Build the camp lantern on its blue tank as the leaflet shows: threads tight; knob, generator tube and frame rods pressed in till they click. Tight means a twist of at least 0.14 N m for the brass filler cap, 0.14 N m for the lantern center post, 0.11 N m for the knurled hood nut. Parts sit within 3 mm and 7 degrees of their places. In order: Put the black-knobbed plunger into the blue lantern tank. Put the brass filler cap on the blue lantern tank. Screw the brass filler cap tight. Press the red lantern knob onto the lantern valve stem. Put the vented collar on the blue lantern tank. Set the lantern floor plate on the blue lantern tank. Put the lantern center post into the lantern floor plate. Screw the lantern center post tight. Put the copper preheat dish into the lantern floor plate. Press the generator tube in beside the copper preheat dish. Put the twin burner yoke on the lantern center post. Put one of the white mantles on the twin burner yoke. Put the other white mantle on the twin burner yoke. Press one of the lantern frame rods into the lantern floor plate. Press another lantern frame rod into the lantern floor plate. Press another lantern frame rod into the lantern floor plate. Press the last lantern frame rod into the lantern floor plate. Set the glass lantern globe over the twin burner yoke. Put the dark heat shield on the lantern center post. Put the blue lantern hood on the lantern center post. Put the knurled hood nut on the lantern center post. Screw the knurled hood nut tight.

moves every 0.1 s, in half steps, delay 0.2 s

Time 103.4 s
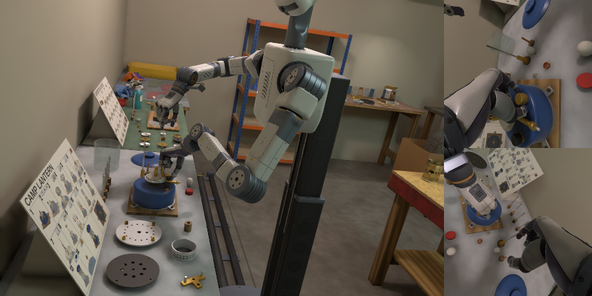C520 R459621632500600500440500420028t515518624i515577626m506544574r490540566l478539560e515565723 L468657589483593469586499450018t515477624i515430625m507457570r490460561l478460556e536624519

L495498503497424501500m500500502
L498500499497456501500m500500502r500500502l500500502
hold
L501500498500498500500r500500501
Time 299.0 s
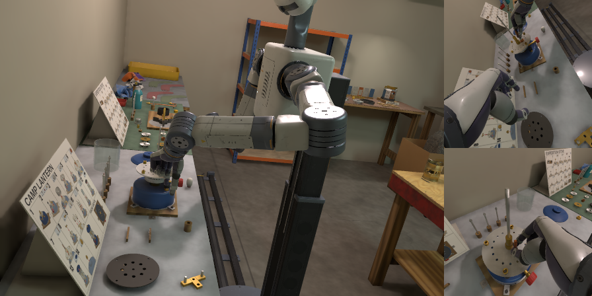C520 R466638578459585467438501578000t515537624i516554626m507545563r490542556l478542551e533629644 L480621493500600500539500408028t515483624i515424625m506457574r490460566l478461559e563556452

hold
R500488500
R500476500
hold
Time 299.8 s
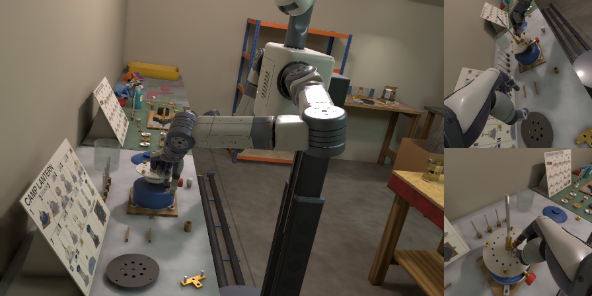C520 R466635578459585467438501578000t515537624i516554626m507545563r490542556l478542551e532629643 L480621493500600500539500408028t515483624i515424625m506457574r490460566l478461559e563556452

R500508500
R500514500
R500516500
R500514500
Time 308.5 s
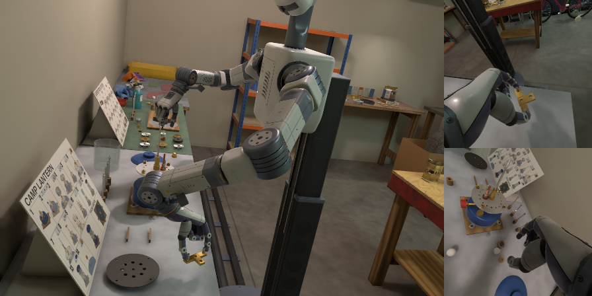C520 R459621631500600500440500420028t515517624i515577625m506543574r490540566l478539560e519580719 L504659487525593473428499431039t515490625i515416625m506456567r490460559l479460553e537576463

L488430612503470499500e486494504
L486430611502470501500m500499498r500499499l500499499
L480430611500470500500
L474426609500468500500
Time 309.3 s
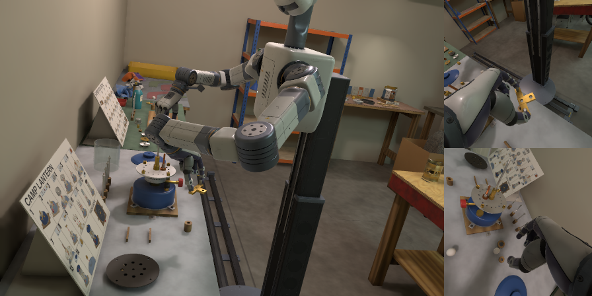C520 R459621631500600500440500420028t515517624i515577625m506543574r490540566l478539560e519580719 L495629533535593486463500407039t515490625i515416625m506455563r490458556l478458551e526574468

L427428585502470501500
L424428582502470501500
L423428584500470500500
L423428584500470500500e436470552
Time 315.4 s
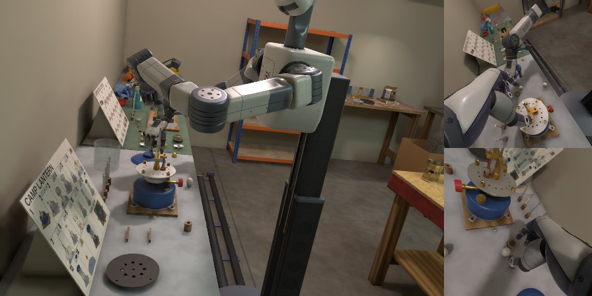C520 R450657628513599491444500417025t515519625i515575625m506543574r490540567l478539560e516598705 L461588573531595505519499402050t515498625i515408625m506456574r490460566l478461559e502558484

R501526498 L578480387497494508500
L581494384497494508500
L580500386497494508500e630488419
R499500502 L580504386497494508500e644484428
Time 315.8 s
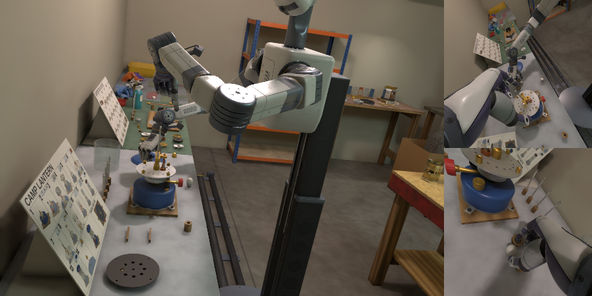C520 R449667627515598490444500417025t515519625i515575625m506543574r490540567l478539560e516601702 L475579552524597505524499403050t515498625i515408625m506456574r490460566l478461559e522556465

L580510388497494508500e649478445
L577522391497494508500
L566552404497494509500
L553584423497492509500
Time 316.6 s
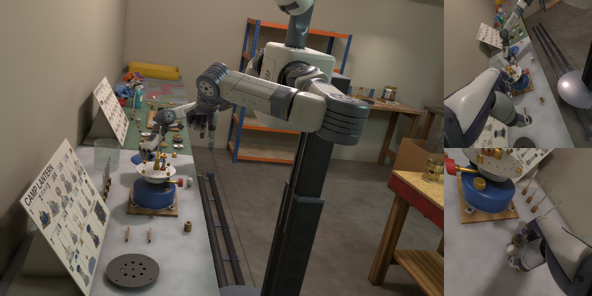C520 R449667627514598490444500417025t515519625i515575625m506543574r490540567l478539560e516601702 L501599514509600503534500406050t515498625i515408625m506456574r490460566l478461559e574547452

L500632500497494509500
L502624501497494509500
L502598501497496508500
L501568503498498506500
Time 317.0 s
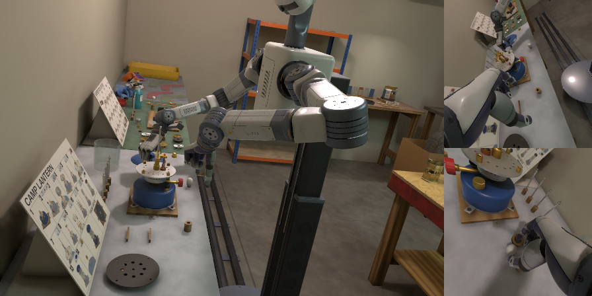C520 R449667627514598490444500417025t515519625i515575625m506543574r490540567l478539560e516601702 L502627514503600501538500407050t515498625i515408625m506456574r490460566l478461559e572552452

L498532499
hold
L500500500
hold
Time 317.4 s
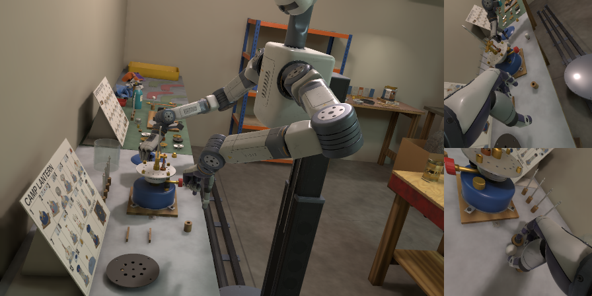C520 R449667627514598490444500417025t515519625i515575625m506543574r490540567l478539560e516601702 L502639514500600500539500408050t515498625i515408625m506456574r490460566l478461559e570555452

R500502500
R498516499
R498530499
R500534500
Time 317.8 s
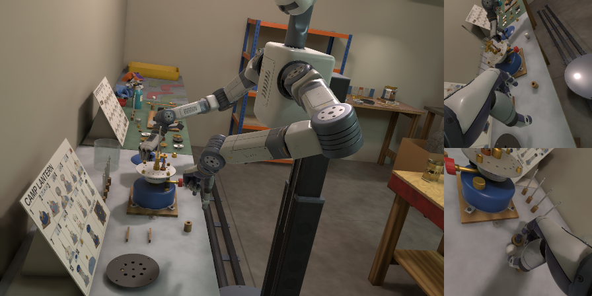C520 R449668627514598490444500417025t515519625i515575625m506543574r490540567l478539560e516601702 L502639514500600500539500408050t515498625i515408625m506456574r490460566l478461559e570555452

R500530500
R500518500
hold
hold
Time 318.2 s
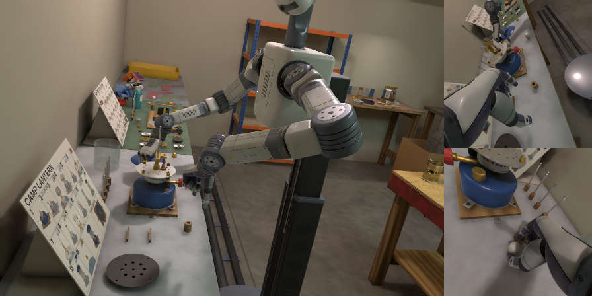C520 R449674627515598490444500417025t515519625i515575625m506543574r490540567l478539560e516604700 L502639514500600500539500408050t515498625i515408625m506456574r490460566l478461559e570555452

hold
Rt500506500i500496500
R500502500
Rt500506500i500496500
Rt500505500i500496500
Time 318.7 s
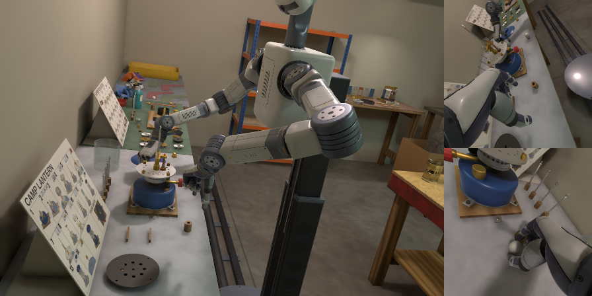C520 R449674627514598490444500417020t515523625i515572625m506543574r490540567l478539560e516604700 L502639514500600500539500408050t515498625i515408625m506456574r490460566l478461559e570555452

Rt500505500i500496500
Rt500505500i500496500
Rt500505500i500496500
Rt500502500i500496500
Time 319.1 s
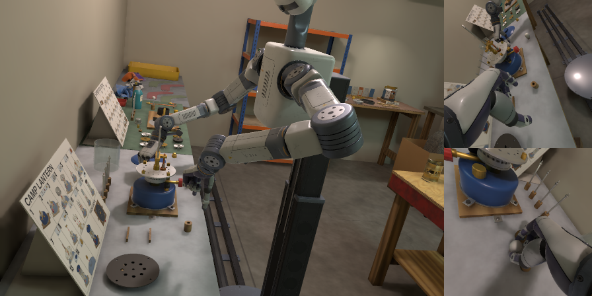C520 R449675627514598490444500417012t515529625i516568625m506543574r490540567l478539560e516604700 L502639514500600500539500408050t515498625i515408625m506456574r490460566l478461559e570555452

Rt500503499i500497499m500500499r500500499l501500499
Rt500506498i500495499m500500497r500500497l501500497
R501486498
R501462496t500507498i500494499m500500497r500500497l501500497
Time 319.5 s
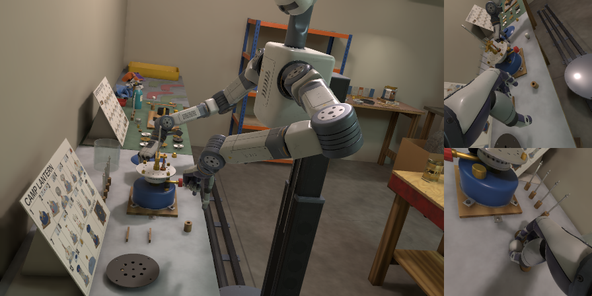C520 R449675627514598490444500417011t515530625i515567625m506543573r490540566l479539559e516604700 L502639514500600500539500408050t515498625i515408625m506456574r490460566l478461559e570555452

R504434482500504500500m500500497r500500497l501500497
R508412458500508500500m500500497r500500497
R513402435500512500500m500500497l500501498
R516398421500516500500
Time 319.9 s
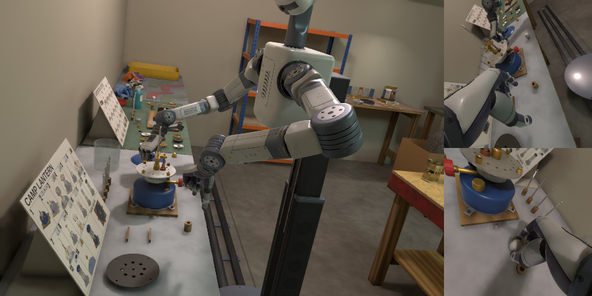C520 R450663623514598490442500418010t515531624i515567626m506544569r490540562l479539555e515601702 L502639514500600500539500408050t515498625i515408625m506456574r490460566l478461559e570555452

R517400417501518498500m500501498r500501498
R517398417501518498500
R518398415500518500500
R519400418500516500500
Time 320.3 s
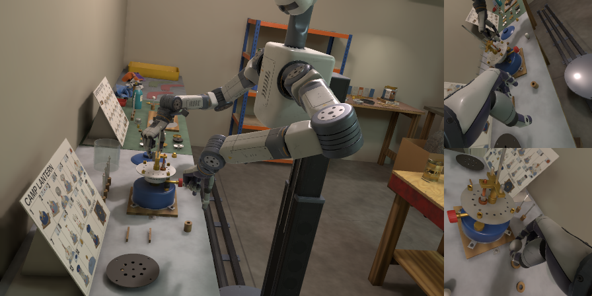C520 R453641606513598488433500426010t515531624i515567626m506544567r490541560l479540554e510601697 L502639514500600500539500408050t515498625i515408625m506456574r490460566l478461559e570555452

R518402420498516499500
R518406422500516500500
R513434435500514500500
R508484458501508498500
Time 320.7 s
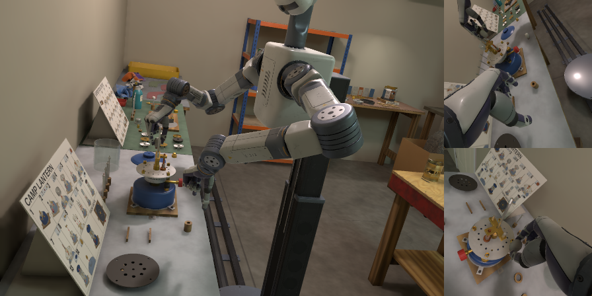C520 R457621589511598486424499435010t515531624i515567626m506545567r490541559l479540554e500603684 L502639514500600500539500408050t515498625i515408625m506456574r490460566l478461559e570555452

R504512480
R502512494
hold
hold
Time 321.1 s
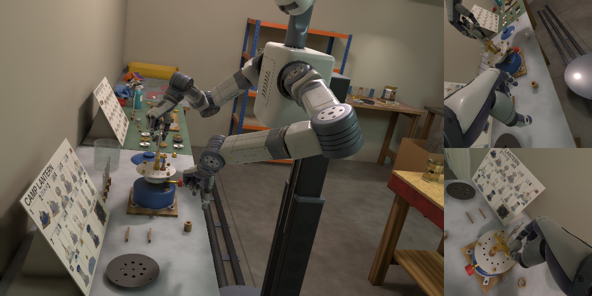C520 R458619583511598486422500438010t515531624i515567626m506545567r490541559l479540554e497604678 L502639514500600500539500408050t515498625i515408625m506456574r490460566l478461559e570555452

hold
hold
R503506503494502504500
R506510506489502509500
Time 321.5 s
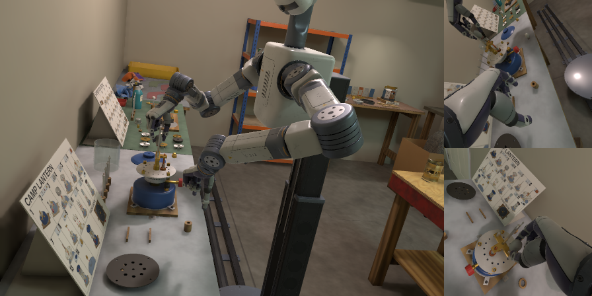C520 R458619583511598486422500438010t515531624i515567626m506545567r490541559l479540554e497605678 L502639514500600500539500408050t515498625i515408625m506456574r490460566l478461559e570555452

R506514506489500507500
R501518503
R500526500
R499528497
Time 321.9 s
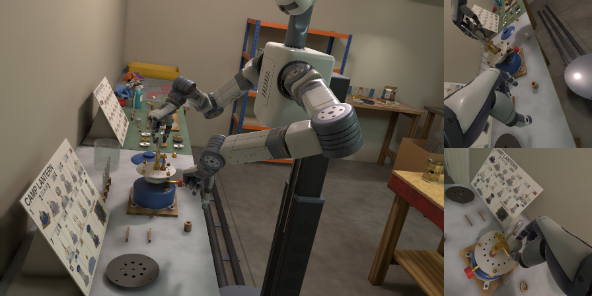C520 R459622584507598480422493438010t515531624i515567626m506545567r490541559l479540554e502607681 L502639514500600500539500408050t515498625i515408625m506456574r490460566l478461559e570555452

R500520500
hold
Rt500505499i501493498r500501499l500501499
hold
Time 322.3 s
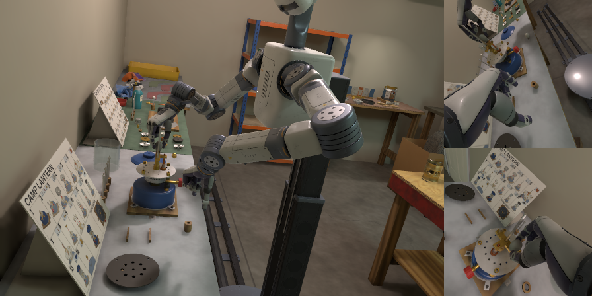C520 R459626584507598480422493438010t515531624i515567625m506545567r490541559l479540554e504608682 L502639514500600500539500408050t515498625i515408625m506456574r490460566l478461559e570555452

hold
hold
hold
Rt500505499i501496499
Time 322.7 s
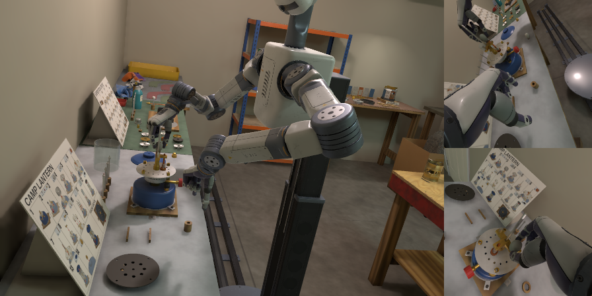C520 R459626584507598480422494438011t514530624i515566625m506545567r490542559l479541553e504608682 L502639514500600500539500408050t515498625i515408625m506456574r490460566l478461559e570555452

Rt500502500i500499500
Rt500499500i500501500
Rt500497500i500503500
Rt500495500i500505500
Rt501492500i500506500m500499503r500499503l500500502
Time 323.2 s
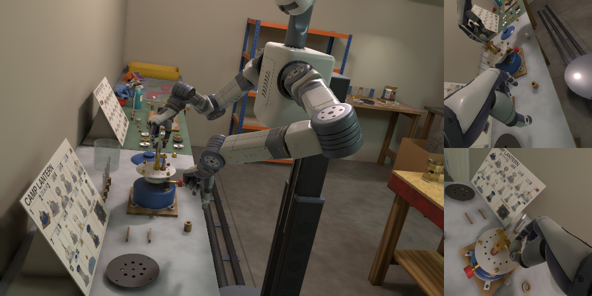C520 R459626584507598480422493438013t514529625i515568625m506545567r490542559l479541553e504608682 L502639514500600500539500408050t515498625i515408625m506456574r490460566l478461559e570555452

Rt501494500i500502500m500499505r500498503
Rm500500505r500498504l501498503
Ri500499500m500500504r500499503l501498503
Rl500498503
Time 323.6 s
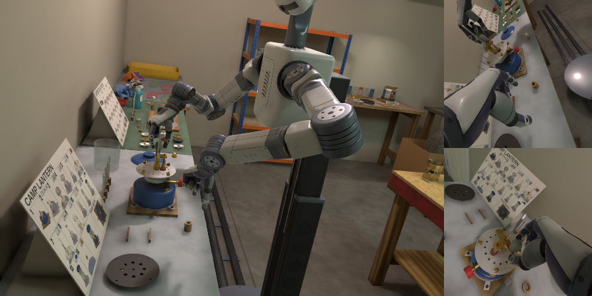C520 R459626584507598480422493438022t515521625i515573625m506543570r490540561l478541555e504608682 L502639514500600500539500408050t515498625i515408625m506456574r490460566l478461559e570555452

Rm500500502r500500502l500500503
hold
hold
R499476502t500496500i500504500r500501501 L496500524500498500500t500489500i500512500
R499452510502496501500 L494500551501498498500
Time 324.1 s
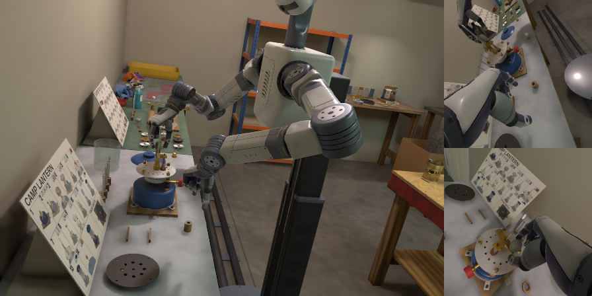C520 R459626584507598480422493438022t515521625i515572625m506544574r490539565l479539559e504608682 L502639514500600500539500408050t515498625i515408625m506456574r490460566l478461559e570555452

R498434537504484501500 L489500583501498496500t500489500i500511500e450534504
R495434570508472503500 L485500607501498496500t500491500
R494452599509464505500 L484500623501500496500t500498500i500505500
R494474618509460505500 L486504630502500494500t500498500i500505500
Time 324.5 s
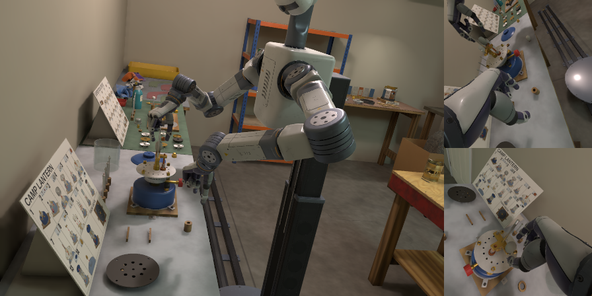C520 R459616589508598483426494433028t515517625i515576625m506544574r490540566l479539559e499601688 L500639526502600501540500408033t515487625i515421626m506456574r490460566l478461559e561562453

R498492626507458504500 L485508626502498494500t500497500
R497498628507458504500 L486514624504496495500i500503499
R497504623508458507500 L487522622504496495500t500491499i500508499m500500498r500500498l501499499
R495512623508458507500 L487530622504498495500t500499500i499500500m501500500r500500501l501500501
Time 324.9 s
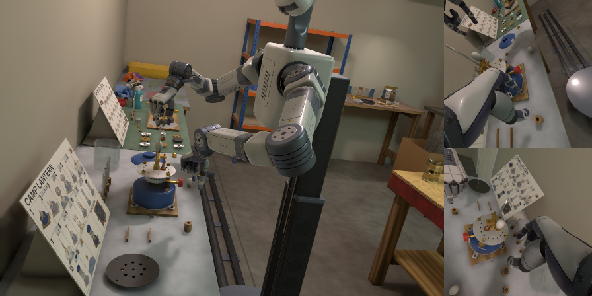C520 R458611613507599491449496414028t515517625i515576625m506544574r490540566l479539559e507588708 L497640552506600502541499409027t515483625i515426626m506456574r490460566l478461559e542578462

R496530613506460508500 L485536620503498497500m500500501r500500501
R497544598506462508500 L485540620501498496500i500496500m500500501l500500501
R500544570504470506500 L488542618501498496500
R498534544503480503500 L487544616504498495500
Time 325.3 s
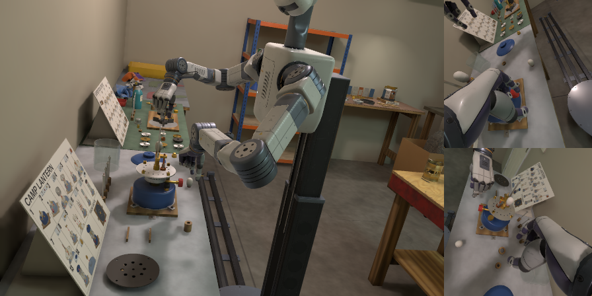C520 R457615638503600498476498403028t515517625i515576625m506544574r490540566l479539559e518578719 L494647578510599504542500409023t515480625i515427625m506457574r490460566l479461560e526594480

R499522521501490503500 L486546618504498495500e458550606
R500508506502496501500 L486544618503498497500e462542607
L487542614503498497500
L490544600
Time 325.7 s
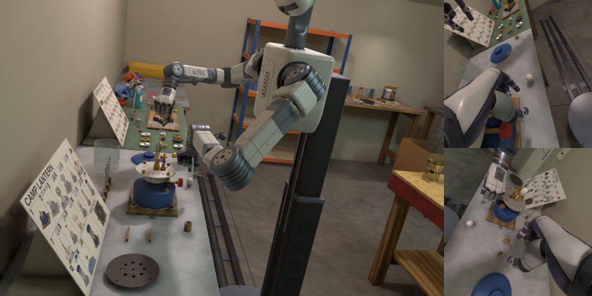C520 R457621646500600499488499401028t515517625i515576625m506544574r490540566l479539559e520577721 L492656602514599506543499410025t515481625i515426625m506457574r490460566l479461560e517605501

L491542564503500499500
L497540528
L498526506
hold
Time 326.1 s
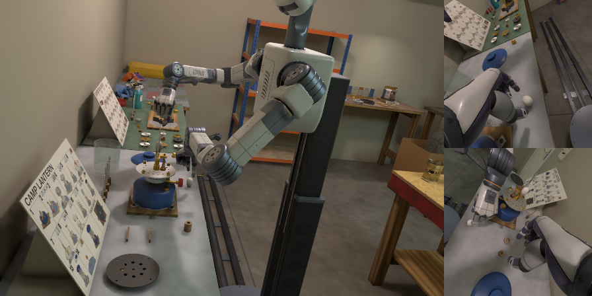C520 R457621647501600500488500401028t515517625i515576625m506544574r490540566l479539559e520578721 L490665620516598507544499410025t515481625i515426625m506457574r490460566l479461560e515610516

hold
hold
L500518500
L500534500
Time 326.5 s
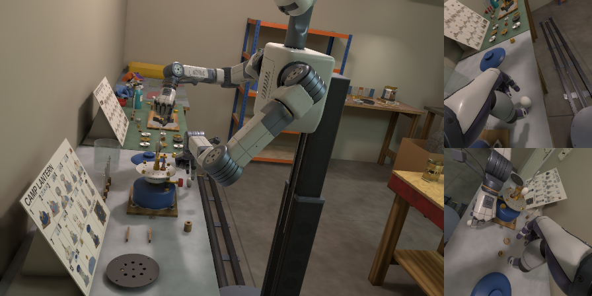C520 R457621646501600500488500401028t515517625i515576625m506544574r490540566l479539559e520578720 L490667621515599507544500410025t515481625i515426625m506457574r490460566l479461560e516611516

L502538501
L500530500
L500518500
hold
